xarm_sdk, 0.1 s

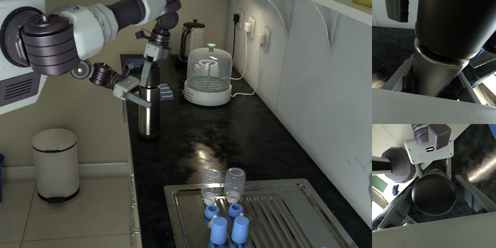R 617 -23 220, -7 22 -97, 95 30 0, 96. L 624 -43 137, 21 -94 -26, -97 -22 1, 72. Camera -458 -897 731, 75 49 -44, 57 -82 6
right.set_servo_cartesian([616.9, -23.4, 220.0, 179.9, -13.5, 107.3])
right.set_gripper_position(786)
left.set_servo_cartesian([623.8, -43.5, 136.7, 178.6, -75.0, -75.8])
left.set_gripper_position(586)

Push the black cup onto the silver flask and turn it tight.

right.set_servo_cartesian([618.9, -24.6, 222.7, 179.9, -4.4, 135.9])
left.set_servo_cartesian([623.7, -42.6, 136.8, 179.3, -75.0, -76.5])
left.set_gripper_position(506)
